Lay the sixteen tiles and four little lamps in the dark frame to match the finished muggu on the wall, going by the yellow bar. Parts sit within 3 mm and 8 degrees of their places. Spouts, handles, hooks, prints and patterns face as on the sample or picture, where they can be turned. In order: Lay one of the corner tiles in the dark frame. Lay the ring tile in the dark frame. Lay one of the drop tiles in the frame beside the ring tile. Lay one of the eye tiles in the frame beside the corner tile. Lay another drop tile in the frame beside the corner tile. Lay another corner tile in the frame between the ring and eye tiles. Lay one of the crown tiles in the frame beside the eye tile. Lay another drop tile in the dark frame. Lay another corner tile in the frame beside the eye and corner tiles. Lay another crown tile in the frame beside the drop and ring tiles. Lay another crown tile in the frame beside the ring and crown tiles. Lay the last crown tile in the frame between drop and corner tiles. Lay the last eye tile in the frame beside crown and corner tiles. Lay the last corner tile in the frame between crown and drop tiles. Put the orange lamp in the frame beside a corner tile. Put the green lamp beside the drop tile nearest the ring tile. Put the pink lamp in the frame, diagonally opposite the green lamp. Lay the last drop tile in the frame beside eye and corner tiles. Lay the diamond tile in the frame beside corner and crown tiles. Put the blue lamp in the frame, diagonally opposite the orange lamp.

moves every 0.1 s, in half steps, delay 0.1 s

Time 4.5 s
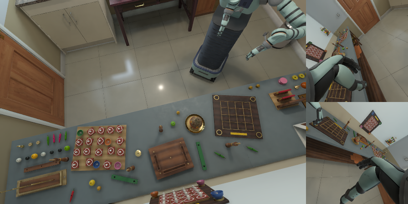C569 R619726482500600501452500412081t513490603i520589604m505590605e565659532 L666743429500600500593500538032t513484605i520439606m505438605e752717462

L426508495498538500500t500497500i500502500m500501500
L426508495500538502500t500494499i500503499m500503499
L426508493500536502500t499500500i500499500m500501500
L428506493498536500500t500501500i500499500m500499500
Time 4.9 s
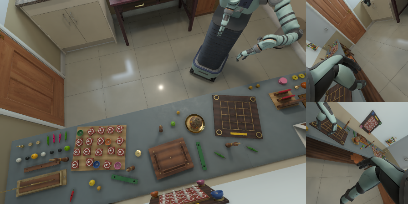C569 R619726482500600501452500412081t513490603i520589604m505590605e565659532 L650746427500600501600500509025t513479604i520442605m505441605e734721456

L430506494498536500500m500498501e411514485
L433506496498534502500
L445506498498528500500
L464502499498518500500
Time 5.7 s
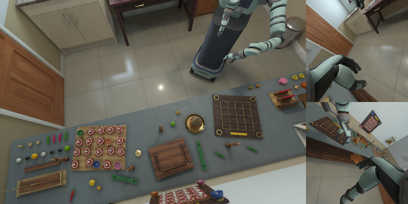C569 R619726483500600500452500412081t513490603i520589604m505590605e565659532 L631749425500600500597500476028t513481604i520440605m505439605e714722454

hold
L500498502500500500500
hold
R501500504500502498500
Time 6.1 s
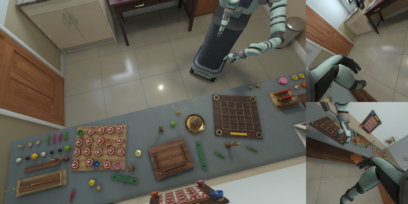C569 R619726482500600501452500412081t513490603i520589604m505590605e565659532 L631749425500600500597500476028t513481604i520440605m505439605e714722454

R507504507503504491500
R516510512507508481500e494508501
R523518517512514472500e496506501
R532520522515522463500e492508501
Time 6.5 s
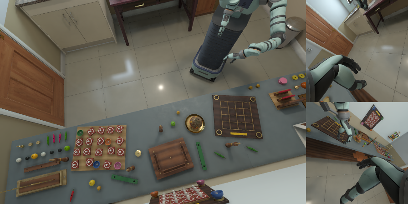C569 R623729485513599505447512416081t513490603i520589604m505590605e564660532 L631749425500600500597500476028t513481604i520440605m505439605e714722454

R542520526519528453500e490512501
R553520529526536442500e488516502
R561512529533548434500e484518502
R567502528540560427500e484522502
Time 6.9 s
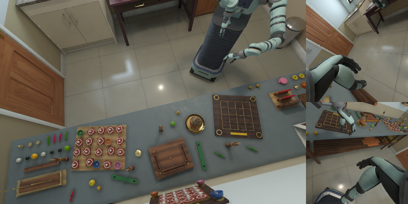C569 R635733490555583512439550439081t513490603i520589604m505590605e562663532 L631749425499600500597500476028t513481604i520440605m505439605e714722454

R572490524545570422500e484524502
R573476513555580419500e482528503
R566460496564590414500e482528505 Le498500500
R553450476574600412500e481530505
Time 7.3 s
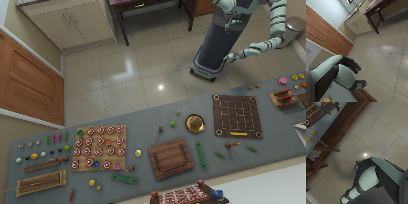C569 R652727492594533488466594501081t513490603i520589604m505590605e559668533 L631749425499600500597501476028t513481604i520440605m505439605e714722454

R534446455584606411500e481532505
R513448435592612409500e479532507
R486458419598614409500e482536505 L501498504
R458470409601614406500
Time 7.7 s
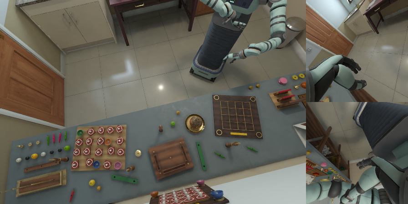C569 R655715475566506425555564553081t513490603i520589604m505590605e556673534 L631748425499600500597500476028t513481604i520440605m505439605e714722454

R432496409601614406500
R409518417597614407500
R395540431592614409500
R387556450586612414500e487528508
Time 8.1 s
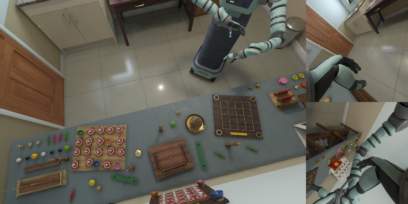C569 R634721456505547412598479495081t513490603i520589604m505590605e552680536 L631749425499600500597500476028t513481604i520440605m505439605e714722454

R384570471577610420500e491518507
R388578493566608429500e491518507
R395578512560602440500e491520507
R405576528553596450500e493522505
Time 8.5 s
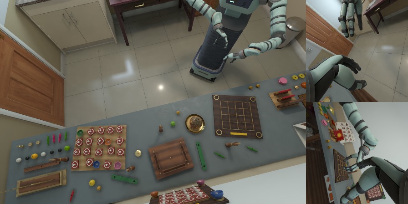C569 R609739455488588455540462416081t513490603i520589604m505590605e550684538 L631749425499600500597500476028t513481604i520440605m505439605e714722454

R419570538544588459500e496518503
R432560545536578470500
R444550547531568479500 L500496502
R456540543526556484500
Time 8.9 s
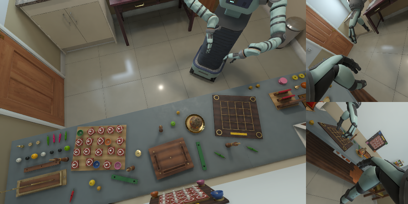C569 R594754465495599488476487404081t513490603i520589604m505590605e548687540 L631749425500600500597500476028t513481604i520440605m505439605e714722454

R467528537519544489500
R478518530513532494500
R487510518510518497500e502508498
R495502509e502508498
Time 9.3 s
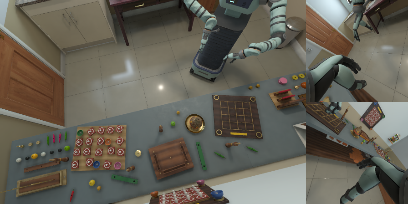C569 R588759471500600499453500412081t513490603i520589604m505590605e548688540 L631748425500600500597500476028t513481604i520440605m505439605e714722454

R499498504502502500500e502506498
hold
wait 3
R502496502
R503494504
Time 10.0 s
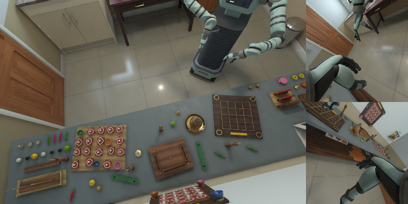C569 R588759471500600500452501412081t513490603i520589604m505590605e548689540 L631749425500600500597500476028t513481604i520440605m505439605e714722454

hold
hold
hold
Le503484493
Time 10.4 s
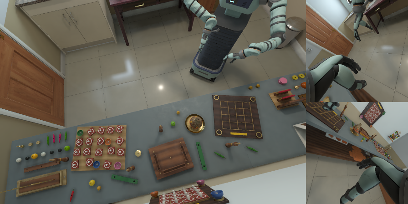C569 R588758472500600500452501412081t513490603i520589604m505590605e548689541 L631749425500600500597500476028t513481604i520440605m505439605e714722454

Le512460486
Le516444483
Le512440486
Le506442489
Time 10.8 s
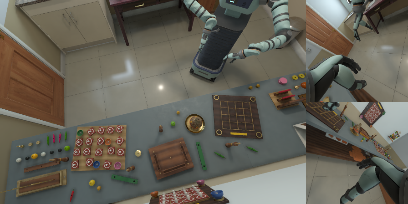C569 R588758472500600500452501412081t513490603i520589604m505590605e548689541 L631749425500600500597500476028t513481604i520440605m505439605e718711451

Le503442491
Le499442492
Le495456495
hold
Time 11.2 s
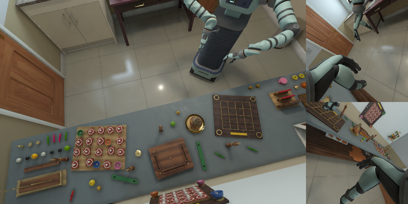C569 R588758472500600500452501412081t513490603i520589604m505590605e548689540 L631749425500600500597500476028t513481604i520440605m505439605e719699449

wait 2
R500496502
L500494502
R500494502e500504498 Le497506496
Re495508497 Le499510494
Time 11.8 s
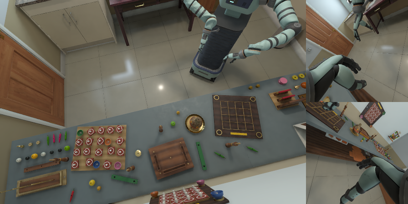C569 R588758471500600500452500412081t513490603i520589604m505590605e547689541 L631748425499600500597501476028t513481604i520440605m505439605e719699449

Re495512497 Le501514492
Re493512497 L500494502e501514492
Re493514497 Le502518490
R503494504e491516495 Le502522488
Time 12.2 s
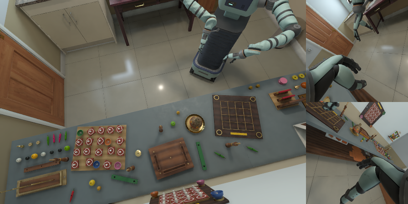C569 R588758471500600500452500412081t513490603i520589604m505590605e546691540 L631748425500600500597500476028t513481604i520440605m505439605e720702447

Re491518495 L501494504e502522488
Re491520495 Le500524488
Re491518495 Le500524488
Re491522495 Le500526486
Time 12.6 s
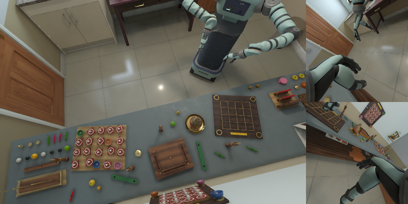C569 R588758471500600500452500412081t513490603i520589604m505590605e544695539 L631748425500600500597500476028t513481604i520440605m505439605e721706444

Re491524495 Le498528486
R500496502e493522495 Le498528486
Re493522495 Le496528488
Re493522495 L502498502e496526488
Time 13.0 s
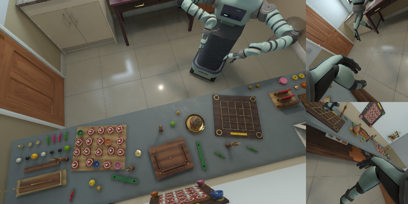C569 R588758472500600500452500412081t513490603i520589604m505590605e542700539 L631748425500600500597500476028t513481604i520440605m505439605e722712442

R500496502e495520495 Le494522489
R500500502e495520495 Le495524491
R500498502e497514494 L498496502e493516493
Re499512494 L501500504e493512495
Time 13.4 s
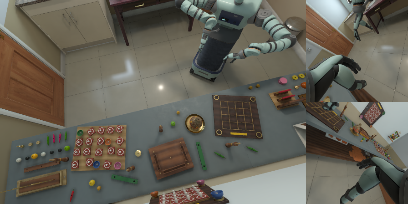C569 R588758471500600500452500412081t513490603i520589604m505590605e541703539 L631748425499600500597500476028t513481604i520440605m505439605e722716440

Re499512494 Le493512495
hold
hold
hold
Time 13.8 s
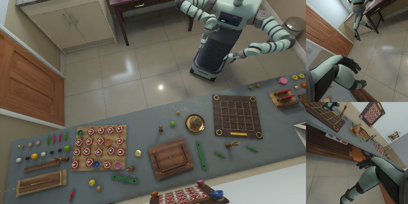C569 R588758472500600500452500412081t513490603i520589604m505590605e541704538 L631748425499600500597500476028t513481604i520440605m505439605e722717440

hold
L500498502 B503498500
B506495501
B509493502
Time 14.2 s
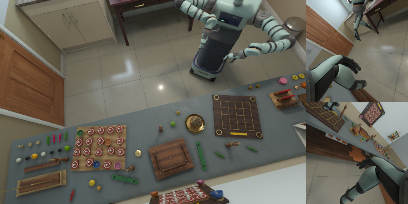C569 R588758471500600500452500412081t513490603i520589604m505590605e539704538 L630748425499600500597501476028t513481604i520440605m505439605e720717439

B512491502
B515488502
B518486503
R498498502 B521484503
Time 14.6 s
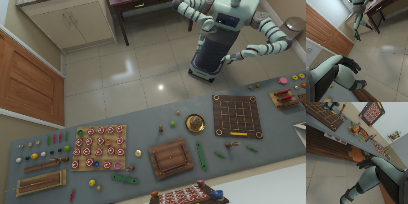C569 R581758467500600500452500412081t513490603i520589604m505590605e532704533 L624748421499600500597501477028t513481604i520440605m505439605e714717436

B524482503
B527479504
B530477505
B532475505
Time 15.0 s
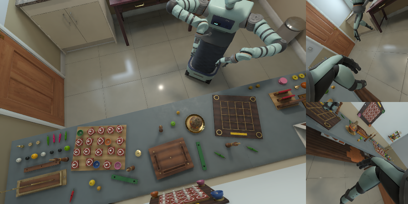C569 R568758460500600500454500411081t513490603i520589604m505590605e519704526 L612748415499600500598501478028t513481604i520440605m505439605e702717431

B535473505
B538471506
B540470506
B542468506
